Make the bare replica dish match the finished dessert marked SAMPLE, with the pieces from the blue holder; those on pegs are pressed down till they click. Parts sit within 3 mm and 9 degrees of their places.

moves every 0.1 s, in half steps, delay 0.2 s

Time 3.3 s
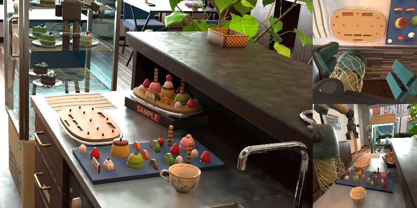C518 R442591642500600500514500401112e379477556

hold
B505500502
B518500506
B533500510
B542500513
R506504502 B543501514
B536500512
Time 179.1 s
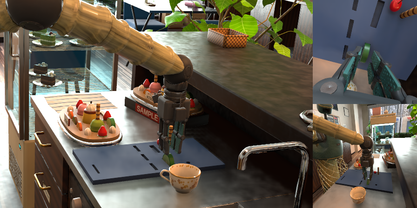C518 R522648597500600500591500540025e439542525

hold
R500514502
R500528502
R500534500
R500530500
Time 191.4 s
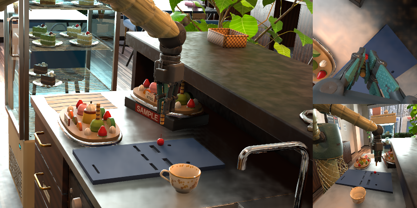C518 R517631638501600499578499438010e444523559

R409492559e485466520
R409494559e487470522
R411494557e486470528
R411494559e484468532
R409494559e485470536
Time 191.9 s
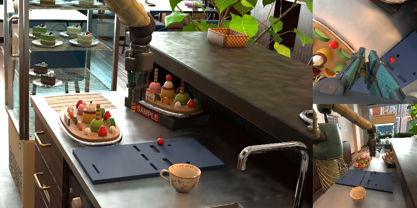C518 R493629654501600499578499438010e439512565

R409496559e485470540
R411496559
R411500559
R415504556
R426510548e492488544
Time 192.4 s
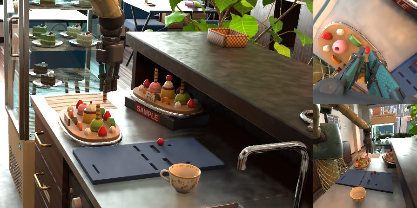C518 R466628672501600499578499438010e434501580

R441518538
R465524521
R485522510
R495514505
hold
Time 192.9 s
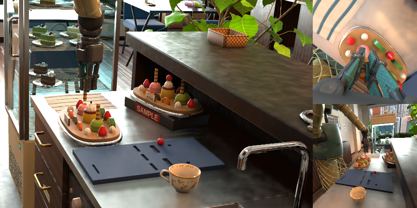C518 R452633680501600499578499438010e432499590

hold
hold
R502506500
R502512500
R500514500
R500514500
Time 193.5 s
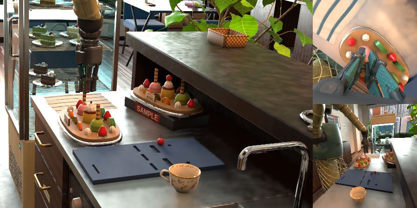C518 R452634680501600499578499438010e433500591

R500516500
R500520500
R500518500
R500512502
R500506500
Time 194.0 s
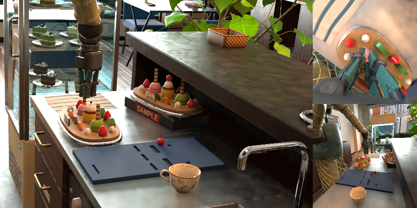C518 R452640680500600499578499437010e434502593

R500504500
hold
hold
R500504500500500500512
hold
hold
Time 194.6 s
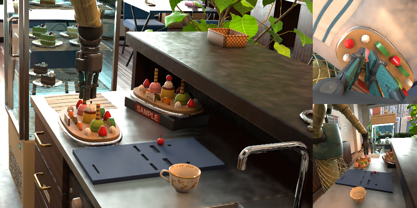C518 R452640680500600499578499437010e435502594

hold
R498498500
hold
R500492500e501500490
R500478500e498494484
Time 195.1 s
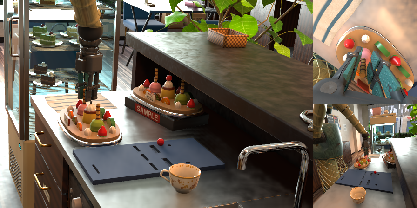C518 R452641680500600499578499437022e435502594

R500460500e489484479
R500442500e482478474
R505438495e481480466
R516448488
R533464475
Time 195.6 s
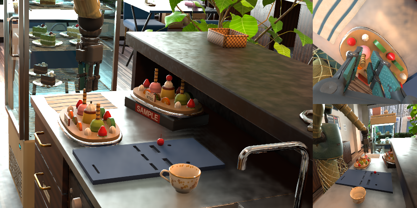C518 R452630680501600499578499437022e432499590

R551480461
R564496449500500500511e513518448
R573510444e519526447
R574520439e520530453
R575524441e518532457
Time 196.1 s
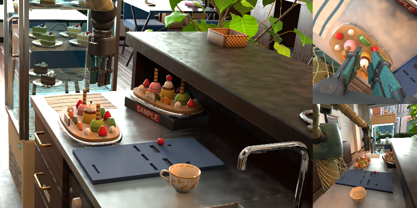C518 R467625668500600500578500438034e433501575

R573526442e517534461
R575528441e517534463
R575528441e517534465
R573528442e516534468
R573528442e516536470
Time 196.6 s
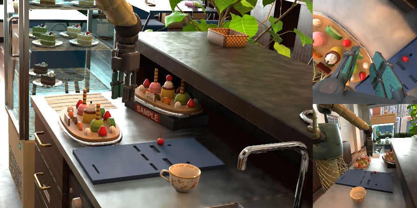C518 R488632652500600500578500438033e438511563

R573530442e517538474
R573532444e517538475
R571534446e517540479
R564536451e518540483
R551538459
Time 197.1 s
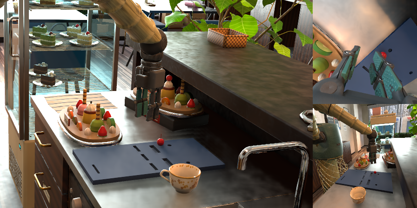C518 R506640637500600500578500438033e442520557

R535536473
R516530486
R505520495
hold
hold
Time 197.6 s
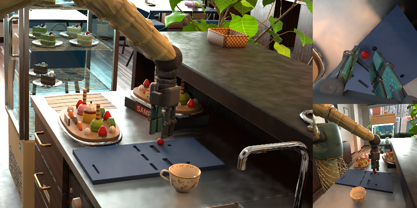C518 R517649629500600499578500438033e446529554

hold
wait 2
R501498504
hold
R498500502
hold
